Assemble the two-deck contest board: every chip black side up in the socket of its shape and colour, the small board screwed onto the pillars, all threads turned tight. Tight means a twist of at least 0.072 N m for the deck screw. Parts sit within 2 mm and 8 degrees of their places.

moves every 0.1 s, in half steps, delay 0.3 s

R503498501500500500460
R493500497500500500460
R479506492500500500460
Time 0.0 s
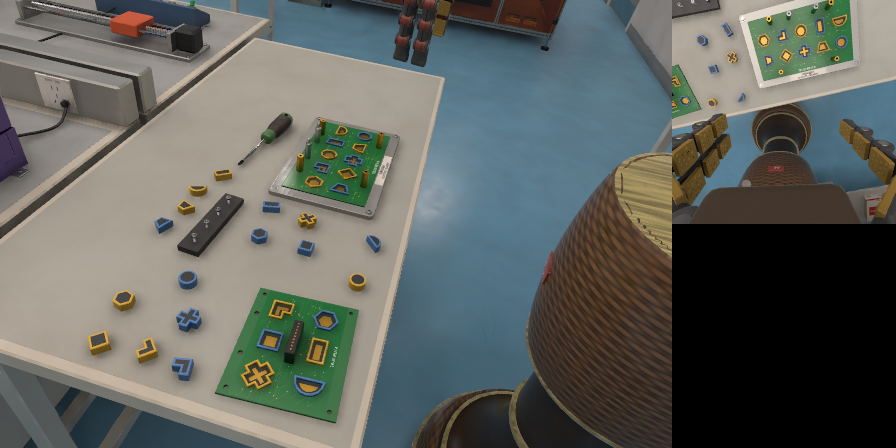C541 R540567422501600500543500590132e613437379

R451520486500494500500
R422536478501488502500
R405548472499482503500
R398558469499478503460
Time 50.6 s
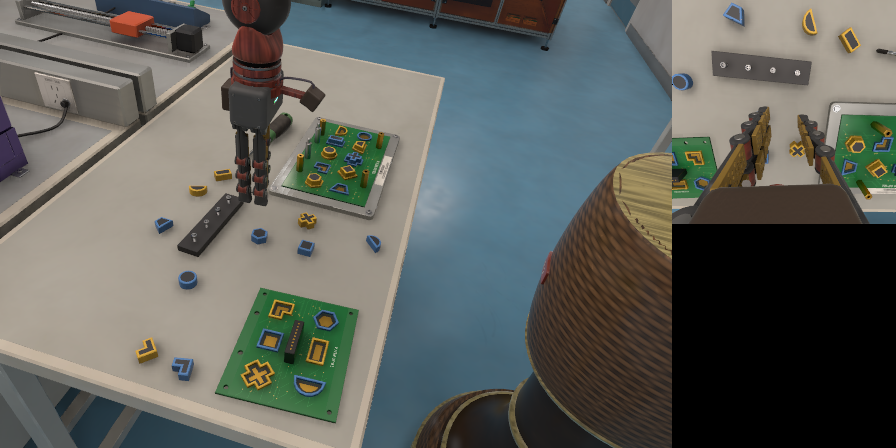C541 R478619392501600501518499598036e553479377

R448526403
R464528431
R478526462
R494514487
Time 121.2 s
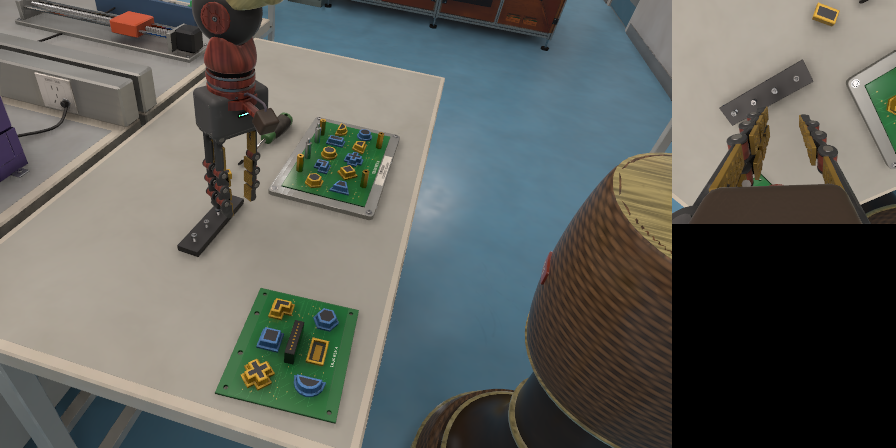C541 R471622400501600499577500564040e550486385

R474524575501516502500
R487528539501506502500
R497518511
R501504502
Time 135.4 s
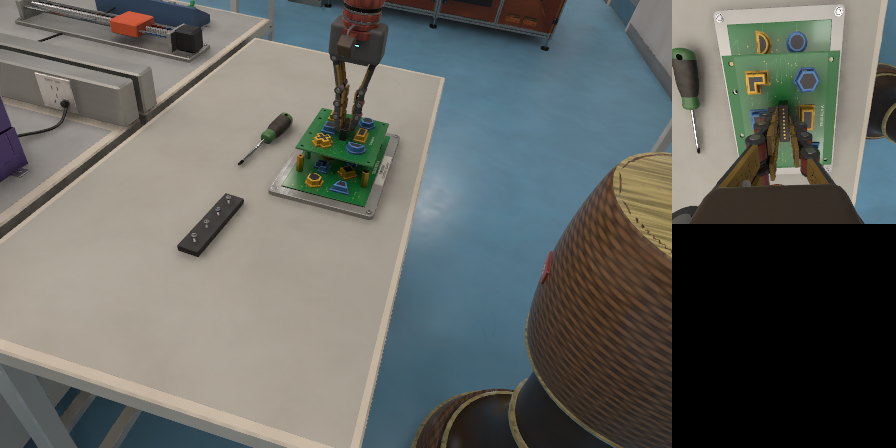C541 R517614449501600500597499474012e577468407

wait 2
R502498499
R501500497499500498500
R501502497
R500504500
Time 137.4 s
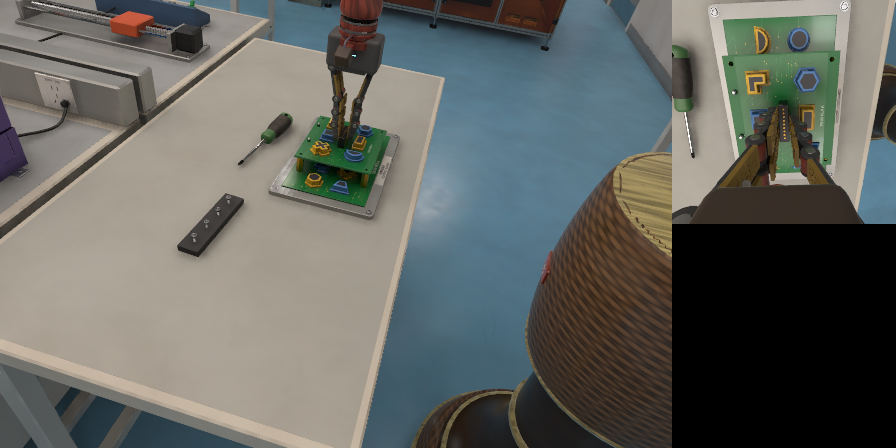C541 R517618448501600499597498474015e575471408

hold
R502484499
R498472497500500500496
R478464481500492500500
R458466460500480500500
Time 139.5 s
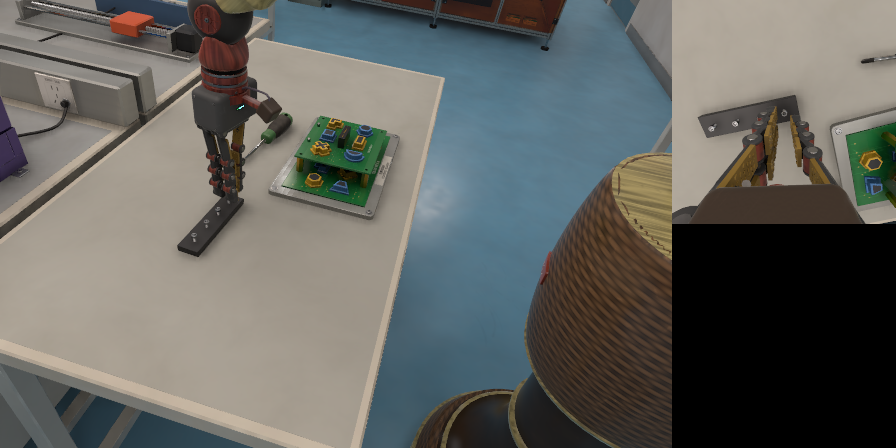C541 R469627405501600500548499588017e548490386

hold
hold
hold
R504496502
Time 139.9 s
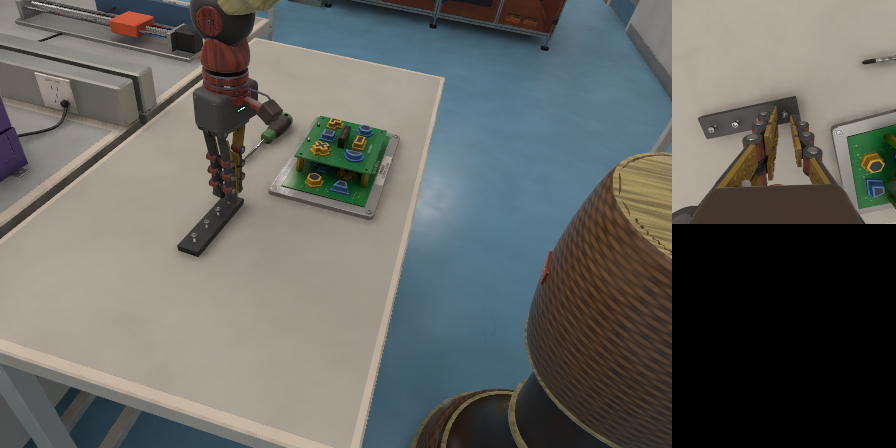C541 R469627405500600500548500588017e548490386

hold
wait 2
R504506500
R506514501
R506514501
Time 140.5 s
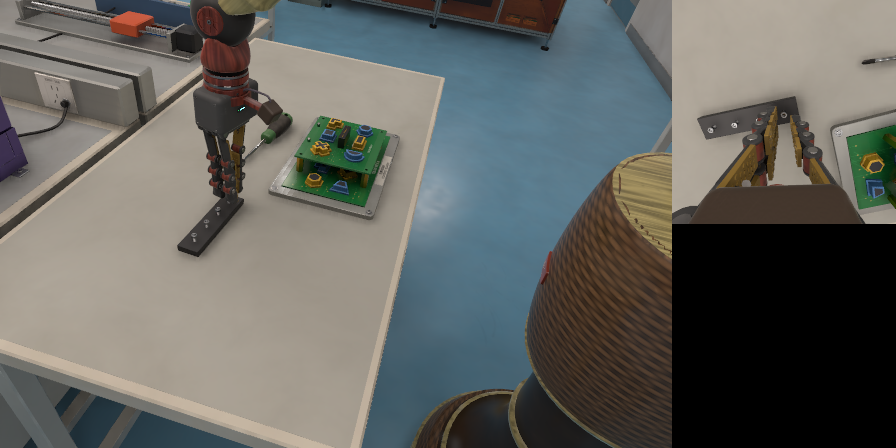C541 R469627405500600500548500587017e548490386

R501504502500500500500
hold
hold
R503496501
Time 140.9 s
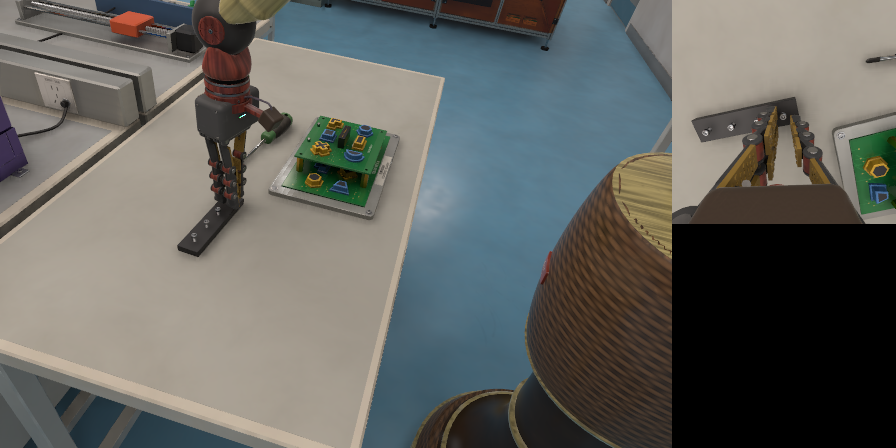C541 R469630405501600500548500587017e547491386

hold
hold
hold
R501496502500500500490
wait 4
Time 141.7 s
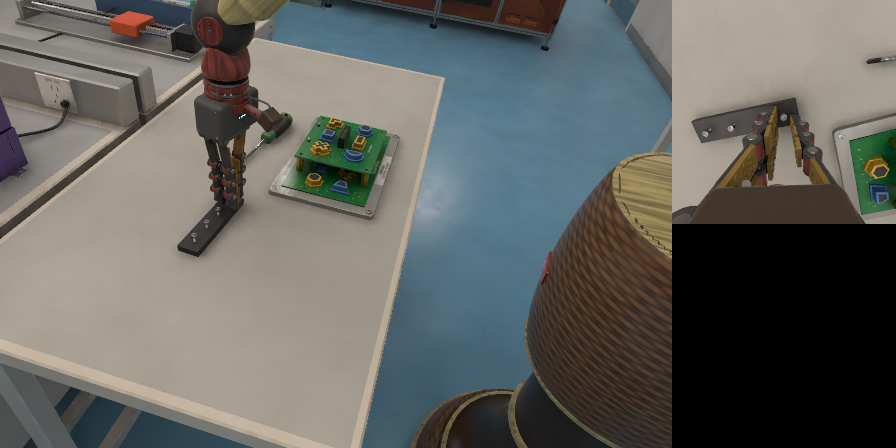C541 R469630405501600500548500587017e547492386

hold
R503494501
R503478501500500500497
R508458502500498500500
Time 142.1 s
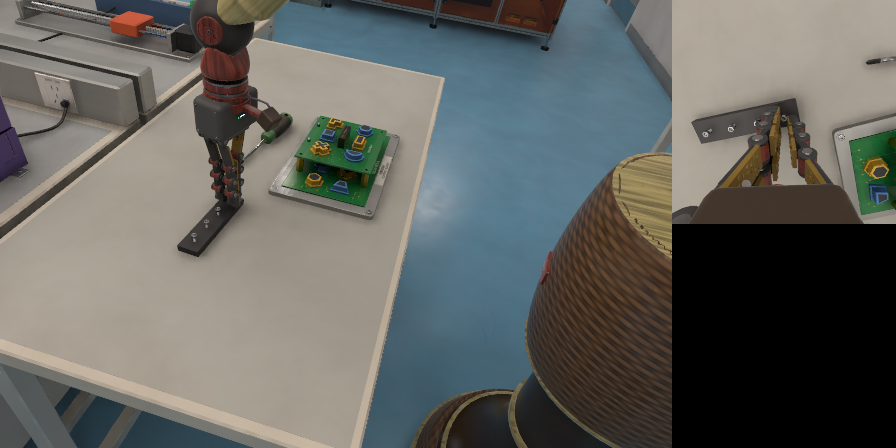C541 R469630405501600500548500587008e547492386

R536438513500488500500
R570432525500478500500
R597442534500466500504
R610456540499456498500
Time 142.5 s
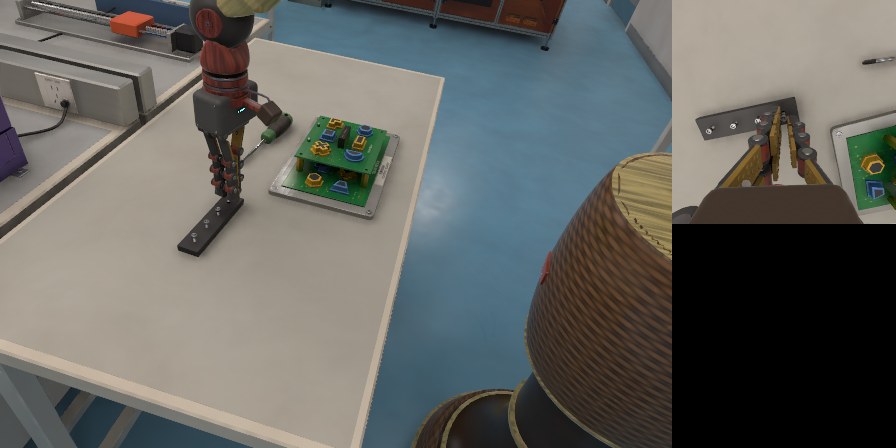C541 R470624406501600500547500588008e551486386

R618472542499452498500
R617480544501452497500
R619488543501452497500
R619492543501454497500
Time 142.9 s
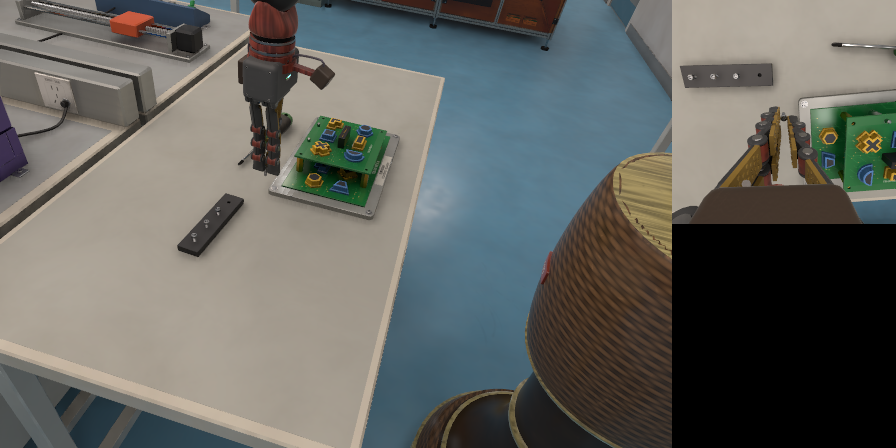C541 R490614413500600500522500598008e565470390

R616500543502458499500
R607508539501462497500
R578516527501476497500
R546518516501490497500
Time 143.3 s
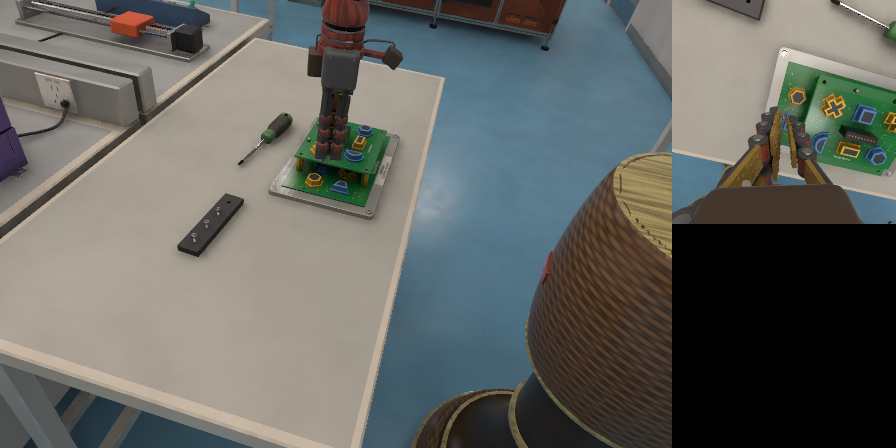C541 R515612422500600499488501599008e579462394

R520512509502496499500
hold
R504498500500500500500
hold
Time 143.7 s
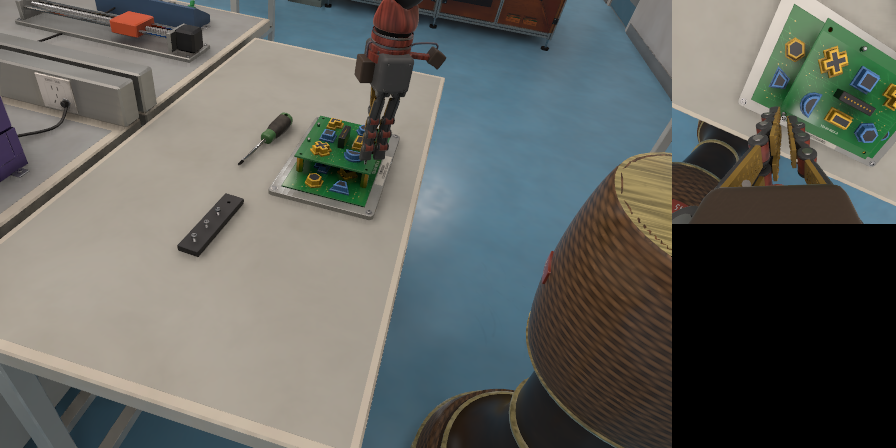C541 R529615427501600499474501596008e582461397

hold
R502502499
R500508500
R502510499
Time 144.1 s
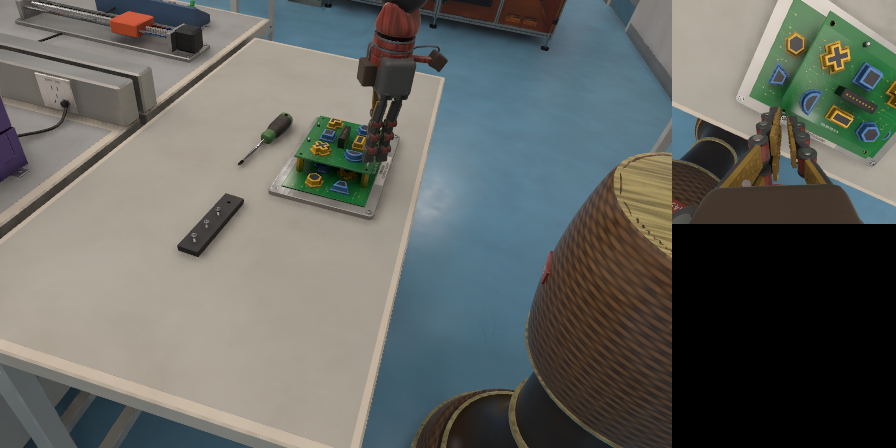C541 R529616427501600500473501596008e582461397

R502508499
hold
hold
hold
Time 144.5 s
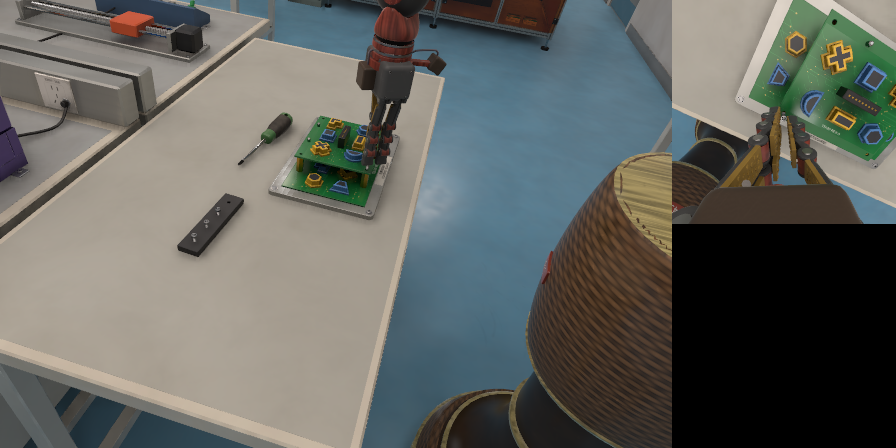C541 R529618427501600500473501596008e581463397

hold
R501504502
R501510502
R501512502
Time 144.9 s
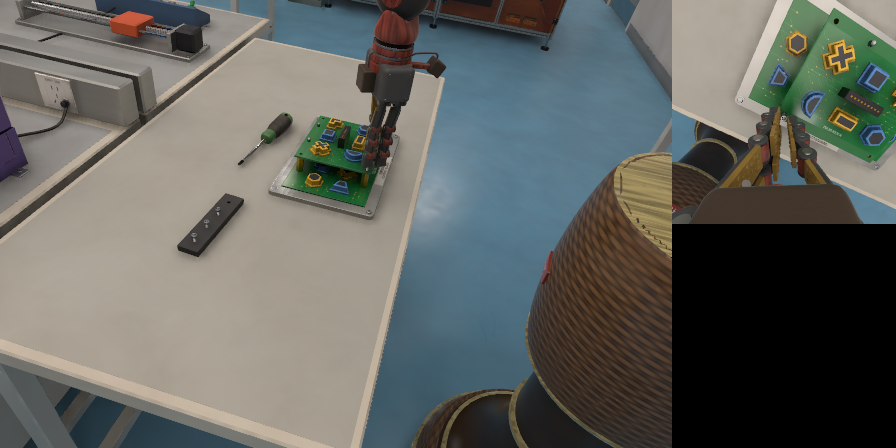C541 R529618427501600500473501596008e581463397

R501508502500506500500
R503504498500536500500
R502500496501568502500
R502500496500584500500
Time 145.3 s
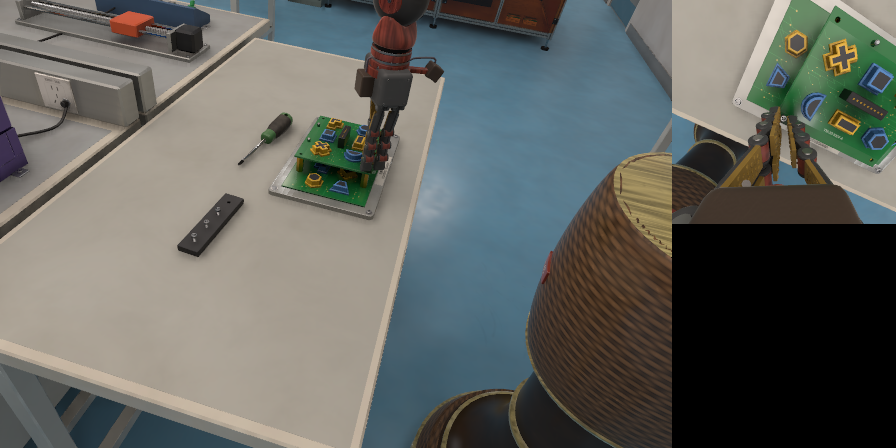C541 R529621427501600499475501597008e580464398

R502500496498588501500
R502500496498588501500
R502500496500582500500
R503500498500552500500
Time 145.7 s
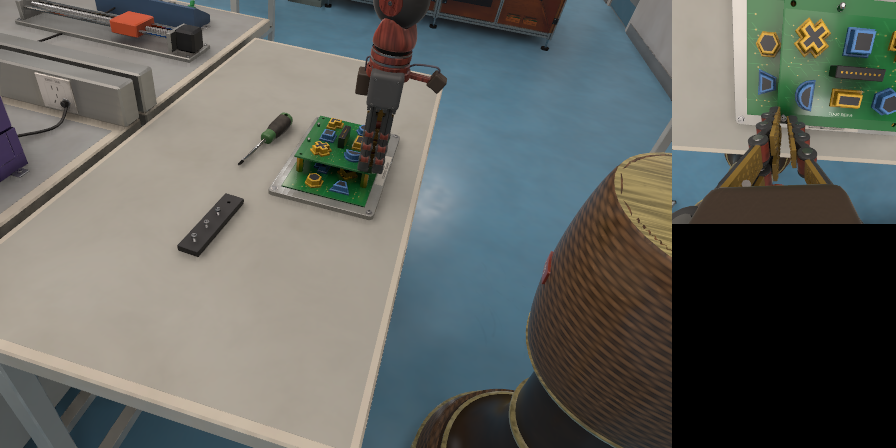C541 R529621426501600500529500596008e580464398

R504500500500520500500
hold
hold
R504500500500500500510
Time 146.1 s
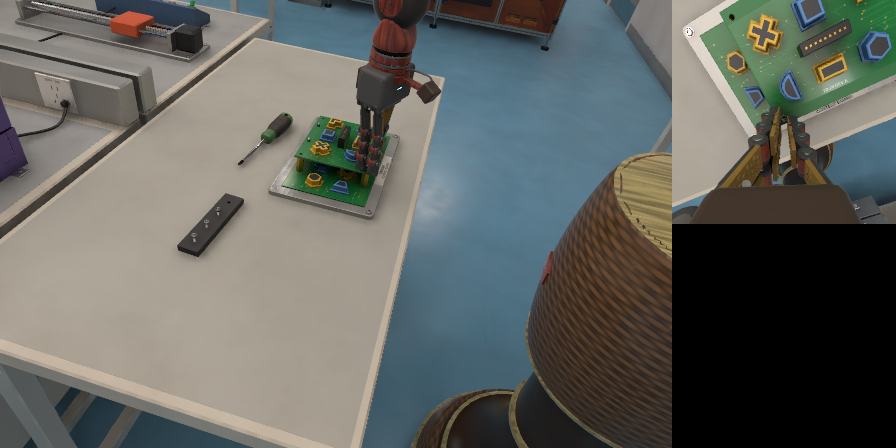C541 R528621425500600500563500577008e580464397

R504500500500500500505
hold
hold
R503496498
R514496484
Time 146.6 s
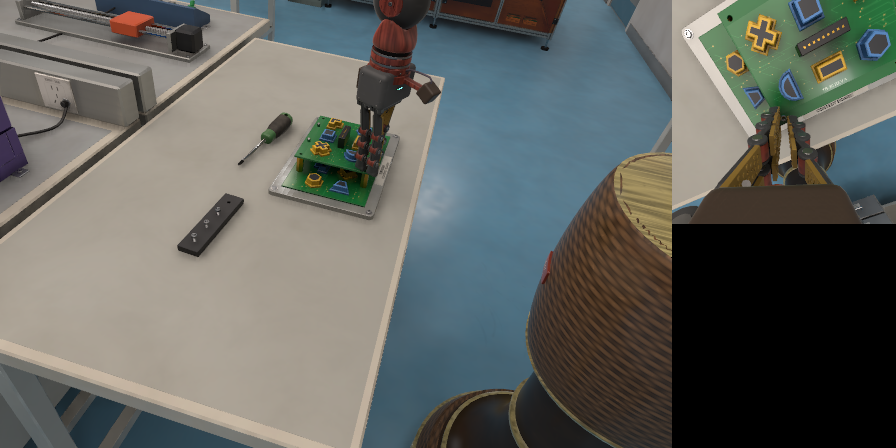C541 R529621425500600500564500577014e580464397

R522496475
R524496485
R514496508
R491500527
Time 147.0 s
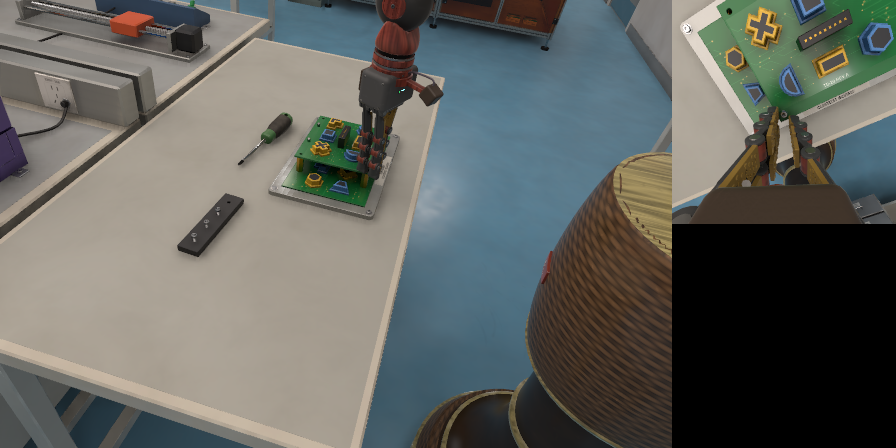C541 R531621423501600500564500577013e581463396

R467500535
R457500529
R475500506
R513496475
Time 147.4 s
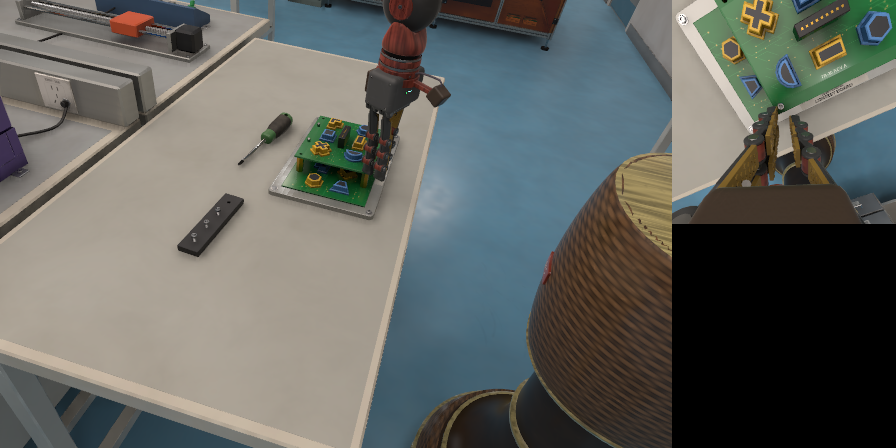C541 R529621425500600500563500577013e580464398

R544494461
R546494471
R527494497
R491496527
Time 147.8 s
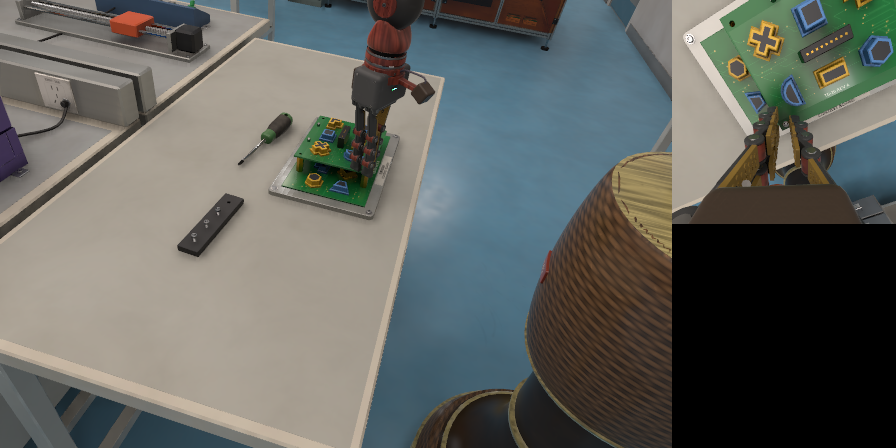C541 R529622424501600500564500577013e580464396

R466502536
R453500530
R474502507
R513494475
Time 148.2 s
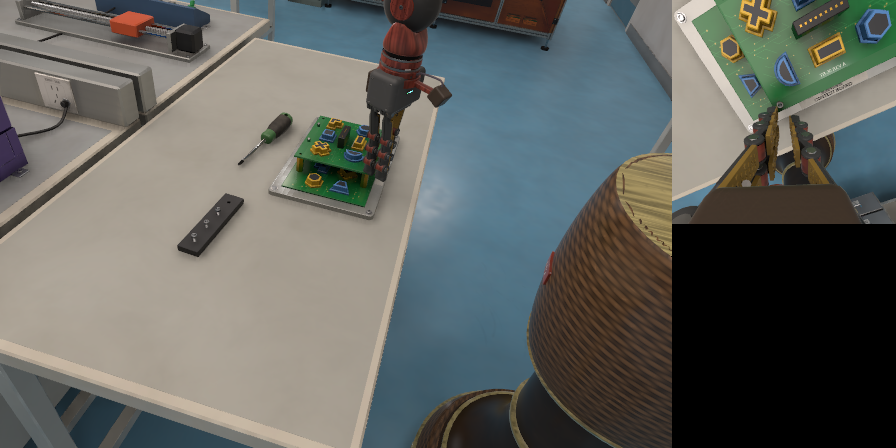C541 R529621425500600499563500578013e580464398

R544494461
R546494471
R526496500
R491500527
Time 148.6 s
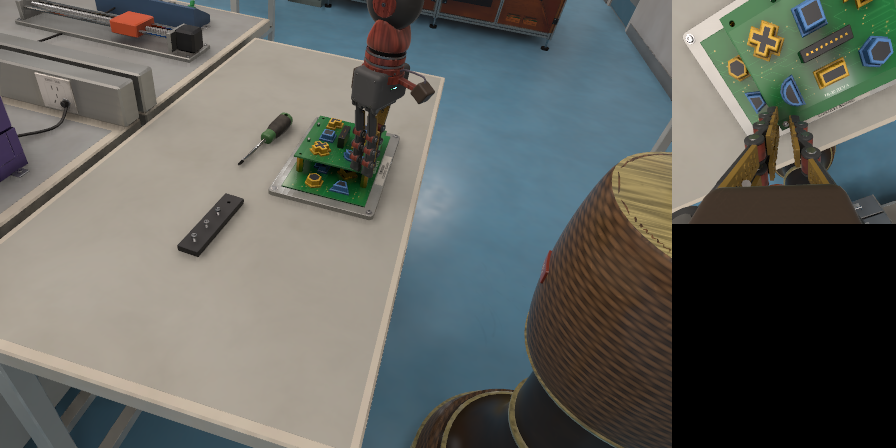C541 R530621424501600500564500577013e580463396

R466502536
R453500530
R472500508
R513494475
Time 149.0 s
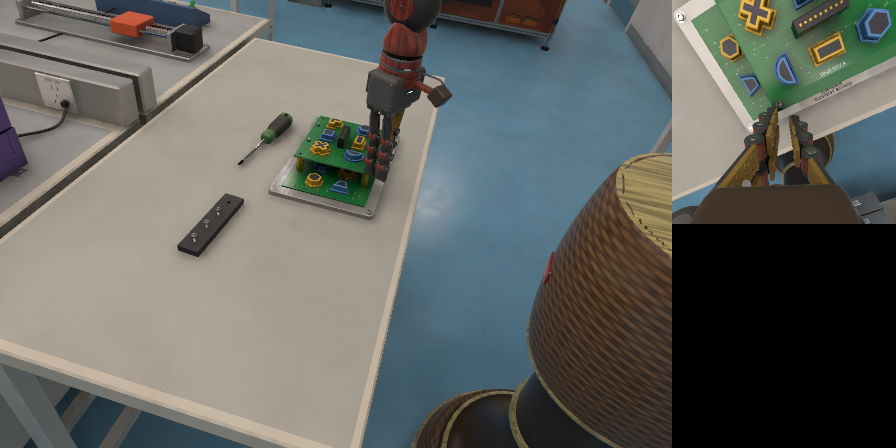C541 R530621425500600499563500578013e580464398

R544494461
R547494470
R527498497
R491500527
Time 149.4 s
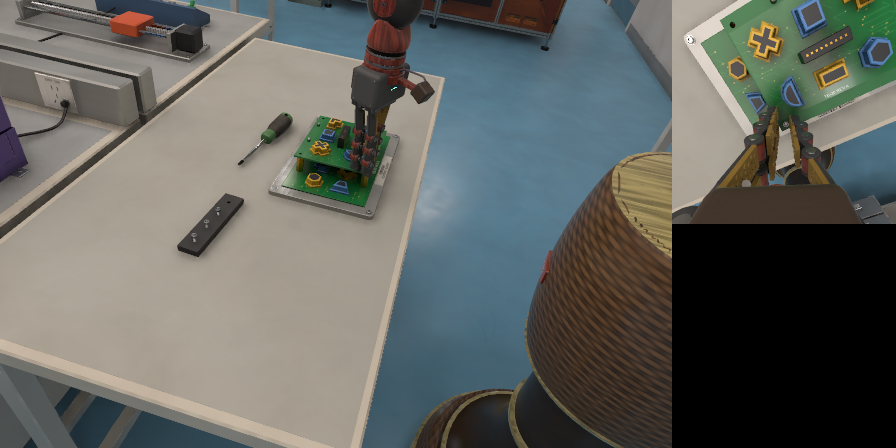C541 R529621424501600500564500577013e580463396

R466502536
R456500528
R472500508
R513496475
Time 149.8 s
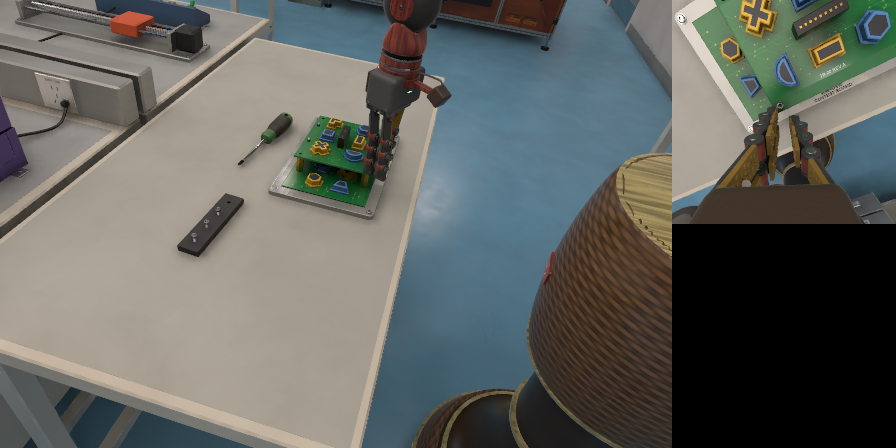C541 R530621425501600499563500578013e580464398

R544494461
R547496470
R526496500
R491498527
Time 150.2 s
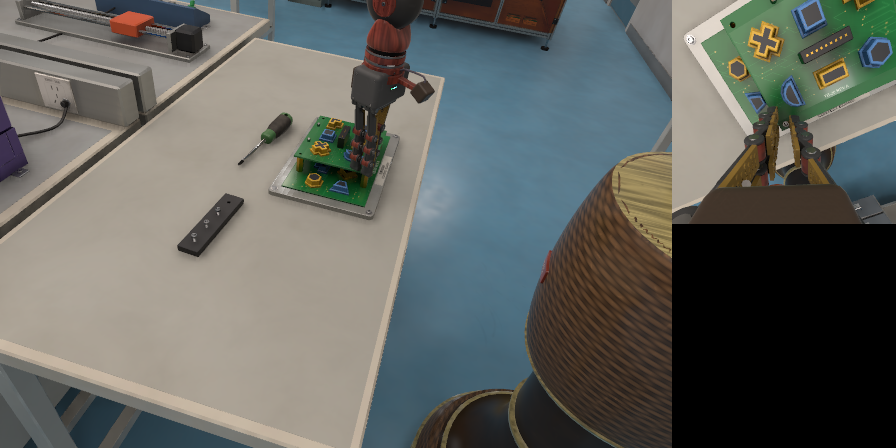C541 R530621424501600500564500577013e580464396

R466502536
R456502528
R472502508
R513494475
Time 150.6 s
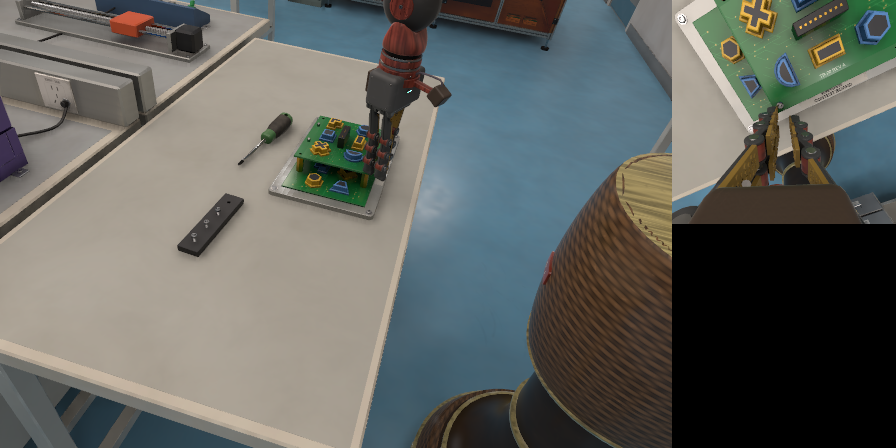C541 R530621425500600499563500578013e580464398

R544494461
R547494470
R525496498
R489498528
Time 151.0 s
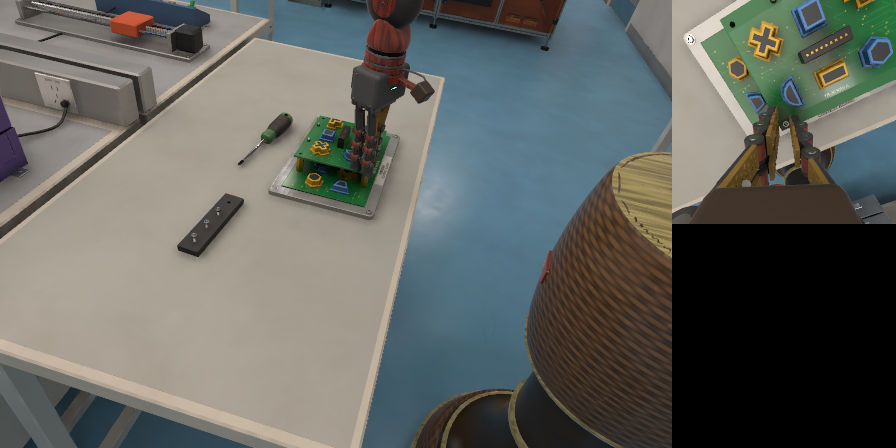C541 R530621424501600500564500577013e580464396

R468502536
R468500532
hold
hold
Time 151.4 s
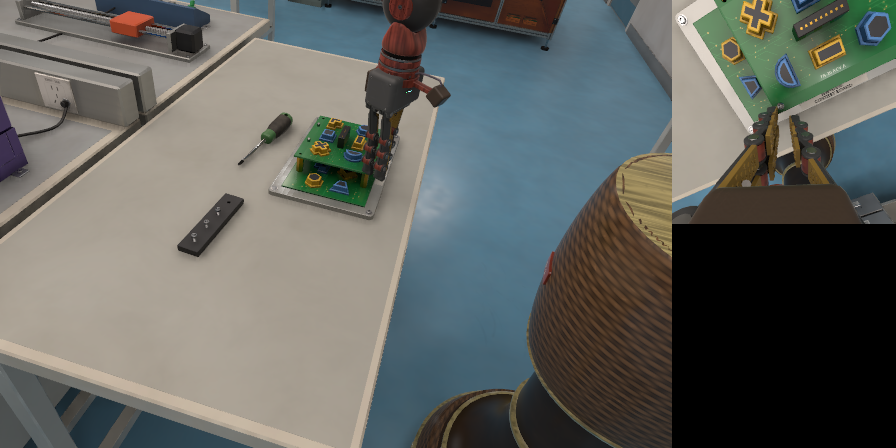C541 R529621425500600500563500577014e580465398

R494496499
R489496493
R510496475
R540494463
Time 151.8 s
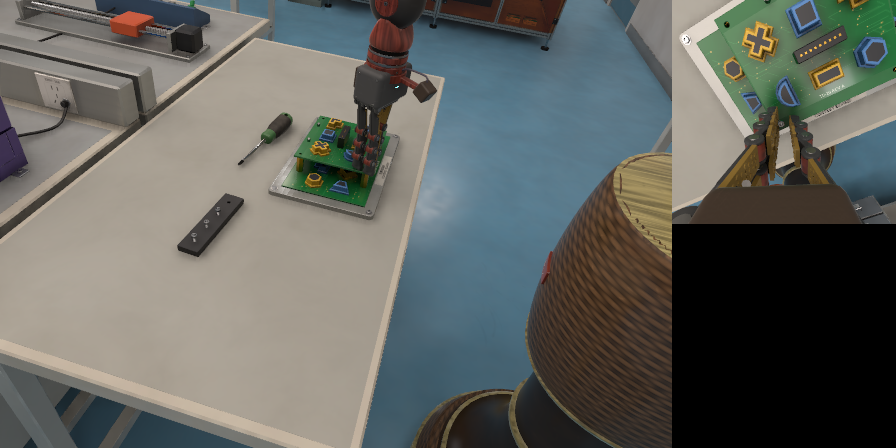C541 R527621427500600499564500577013e579465398

R547494473
R526494500
R491498527
R466502536
